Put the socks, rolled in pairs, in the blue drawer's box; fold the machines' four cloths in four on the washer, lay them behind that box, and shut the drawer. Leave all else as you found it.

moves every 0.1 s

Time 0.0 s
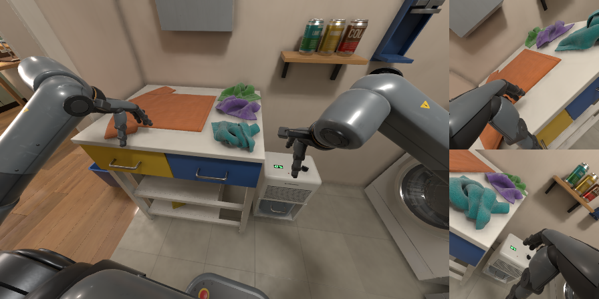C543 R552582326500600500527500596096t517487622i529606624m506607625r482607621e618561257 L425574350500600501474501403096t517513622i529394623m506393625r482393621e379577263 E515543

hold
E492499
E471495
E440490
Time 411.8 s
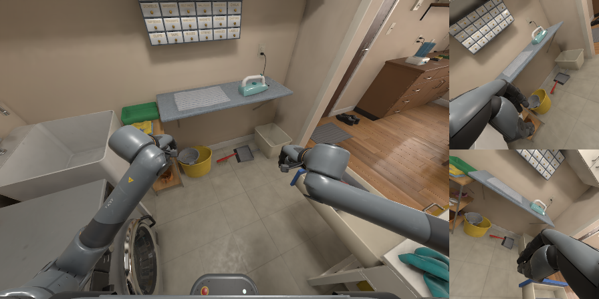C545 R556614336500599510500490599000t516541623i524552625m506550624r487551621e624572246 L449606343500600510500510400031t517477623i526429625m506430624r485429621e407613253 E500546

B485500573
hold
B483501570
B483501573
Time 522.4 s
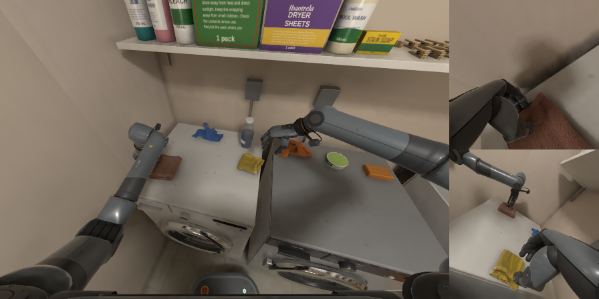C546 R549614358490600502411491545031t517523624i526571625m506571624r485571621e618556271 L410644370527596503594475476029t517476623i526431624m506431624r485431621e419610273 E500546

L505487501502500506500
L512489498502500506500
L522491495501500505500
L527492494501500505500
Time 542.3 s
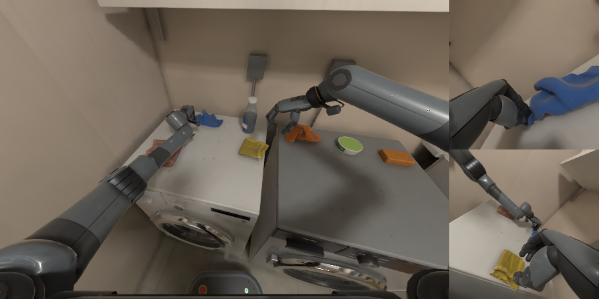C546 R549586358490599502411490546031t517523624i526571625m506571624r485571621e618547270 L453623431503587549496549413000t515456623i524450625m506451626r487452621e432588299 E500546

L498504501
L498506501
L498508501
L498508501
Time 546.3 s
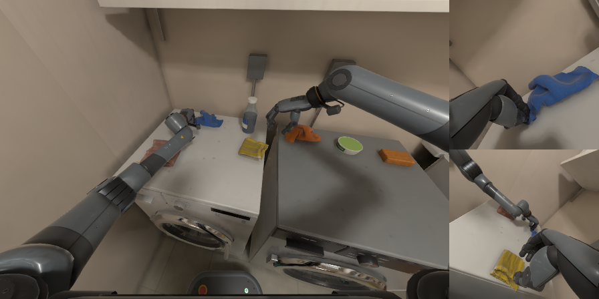C545 R549586358490599502411490546031t517523624i526571625m506571624r485571621e618547270 L454624423502589545496545411000t515454623i524450625m506450626r487452621e425593294 E500546

L506505478494499501500
L507505476494499500500
L507505476493499500500
L507505476493499500500
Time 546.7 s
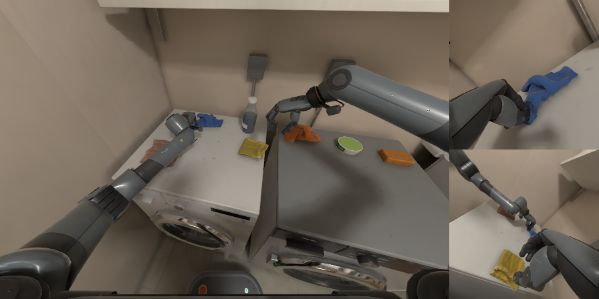C545 R549586358490599502411490546031t517523624i526571625m506571624r485571621e618547270 L457624413501592538497538408000t515454623i524450625m506450626r487452621e420596290 E500546

L508505476493499500500e490504491
L508505476493499500500
L507505476493499500500
L507505476493499500500
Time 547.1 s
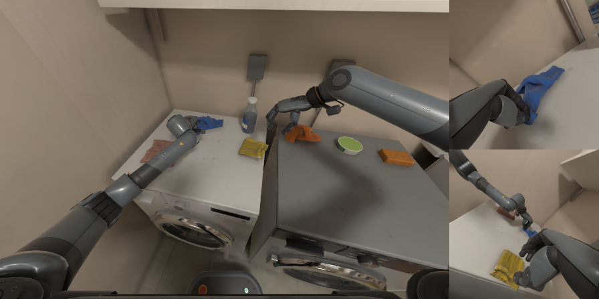C546 R549586358490599502411490546031t517523624i526571625m506571624r485571621e618547270 L461624401501596529498529404000t515455623i524450625m506450626r487452621e416598286 E500546

L508506476493500500500
L508506475493500500500
L508506475493499500500
L507506476493499500500
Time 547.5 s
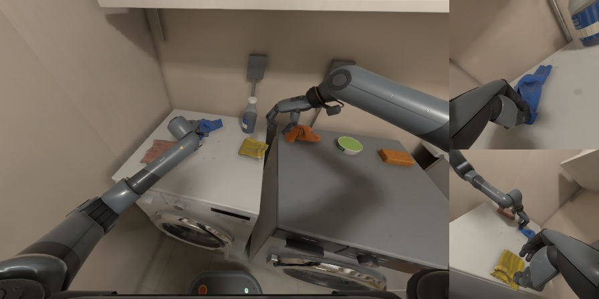C545 R549586358490599502411490546031t517523624i526571625m506571624r485571621e618547270 L464624391500598522499522402000t515455623i524450625m506450626r487452621e415600283 E500546

L507506476493499500500
L507506477493499500500
L505506485
hold
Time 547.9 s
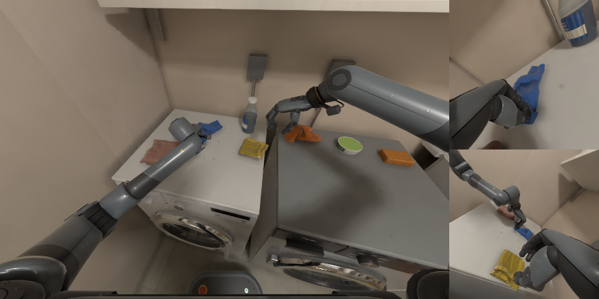C545 R549586358490599502411490546031t517523624i526571625m506571624r485571621e618547271 L467624383500599516500516401000t515455623i524450625m506450626r487452621e414602281 E500546

hold
hold
L500500499496503500500t506474487i499518491m500510494e496494504
L500494500494505500500t504485494i499510496m500505497r500498500
L500492501495504500500t502504499i500497499m500493500r499492500
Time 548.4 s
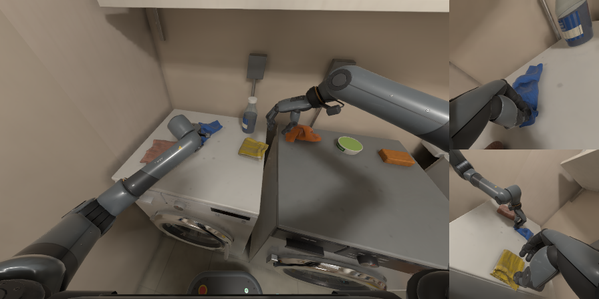C546 R549586358490599502411490546031t517523624i526571625m506571624r485571621e618547270 L467623383500599511496511401000t515455623i524449625m506450626r487452621e413600282 E500546

L500493500497503500500t502515501i501490500m500489500r499489500
L499495499498502500500t501518501i501485500m500485500r498479502
L499494499498501500500t501520501i502483500m500484500r499485500
L500494500498501500500i501488500m500488499r499491499
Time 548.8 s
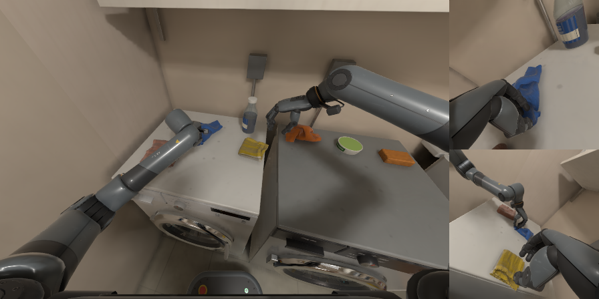C546 R549586358490599502411490546031t517523624i526571625m506571624r485571621e618547270 L467620383500600507493507401020t517471624i525435625m506435626r486433622e413598284 E500546

L500495500499502500500r500495499
L500495500499502500500
L500495499498502500500i500499500
hold
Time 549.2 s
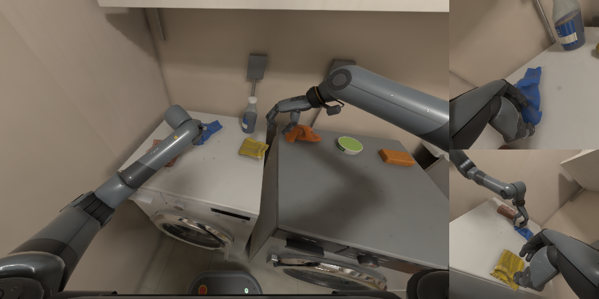C546 R549586358490599502411490546031t517523624i526571625m506571624r485571621e618547270 L467618382500600505490505401033t517478623i526429625m506428625r485429621e413596285 E500546

hold
hold
L498505502
L495510504
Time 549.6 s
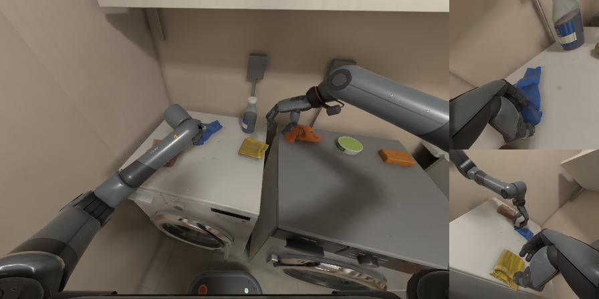C546 R549586358490599502411490546031t517523624i526571625m506571624r485571621e618547270 L466619383500600505490505401033t517478623i526429625m506428625r485428621e413596285 E500546

L494512504
L495511503
L497509502
L499506501
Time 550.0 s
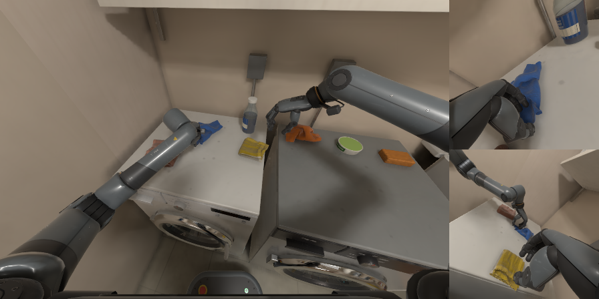C546 R549586358490600502411490546031t517523624i526571625m506571624r485571621e619547270 L464623384500600505490505401033t517478623i526429625m506428625r485428621e413597284 E500546

L500505500
L500505500
hold
L500505500
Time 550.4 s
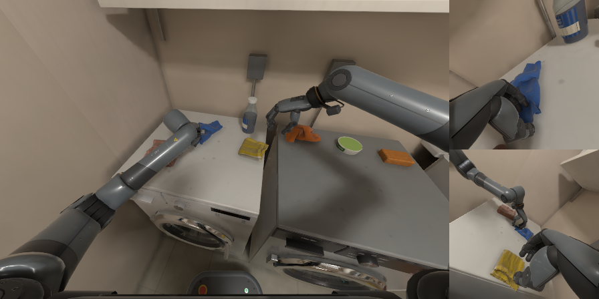C545 R549586358490599502411490546031t517523624i526571625m506571624r485571621e618547271 L464624385500600505490505401033t517478623i526429625m506428625r485428621e413597285 E500546

hold
Lt500499501
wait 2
Lt501498500i500502500m500502500r500502500
L499506501t501495499i500503500r501506500
L500506502t501496500i500503500m500503500r500503500
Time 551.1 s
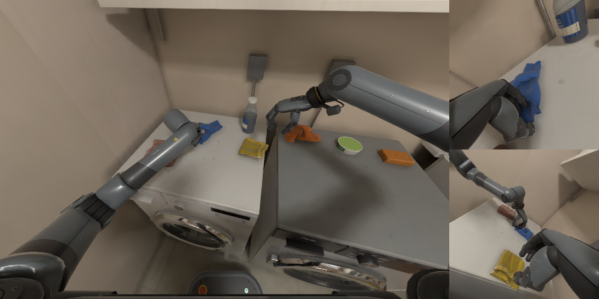C545 R549586358490599502411490546031t517523624i526571625m506571624r485571621e618547271 L464624385500600504490504401031t516478624i526431625m506430625r486432621e413597285 E500546

L500506503501500500500t501496500m500501500r500505500
L500506503t501490498i500504499m500502499
L499506503501499500500t502480496i499508498m500504499r500504500
L499506504t502479495i499509498m500504499
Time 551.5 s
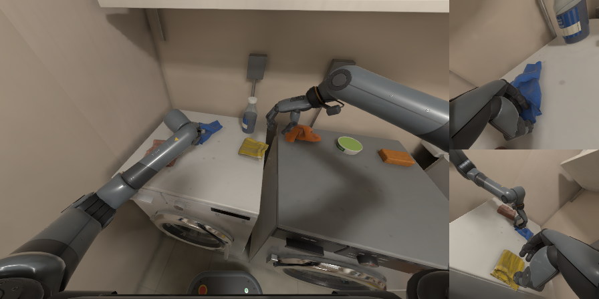C545 R549586358490599502411490546031t517523624i526571625m506571624r485571621e618547271 L464624386500600505490505401016t517468622i525437624m506433624r486436621e413597285 E500546

L500505504501500500500t503477493i499511497m500506499
L500503503t502483493i499510497m500506498r500502500
Lt501488496i499508498m500505499r500503500
L500502501t501490496i499508498m500504499r500504500
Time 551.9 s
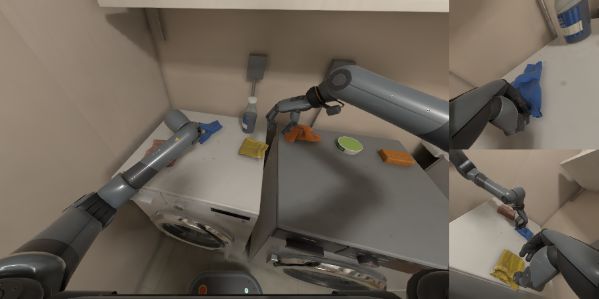C546 R549586358490599502411490546031t517523624i526571625m506571624r485571621e618547270 L465624387501600506490506401000t518456619i525442623m506440622r486438621e414597285 E500546

L500502503501500500500t501490496m500503499
L500503503t502489496i499510497m500504500r500504500
L500503502
L499503502t502488495i499510497m500503500
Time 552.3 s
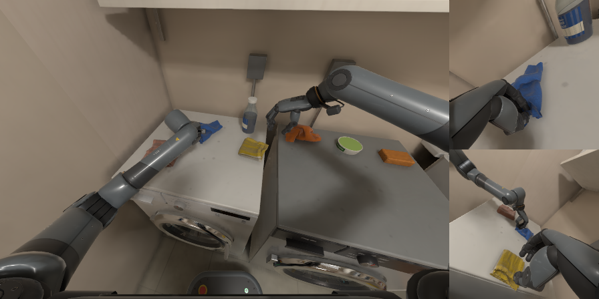C546 R549586358490599502411490546031t517523624i526571625m506571624r485571621e618547270 L465624388501600507490508401000t517455620i525442623m506443622r487443621e414597285 E500546

L499503503500500500500t502487494i499512496m500503499r500502500
L500503503m500503499r500502500
Lt503486494
Li499512496m500503499
Lr500501500
hold
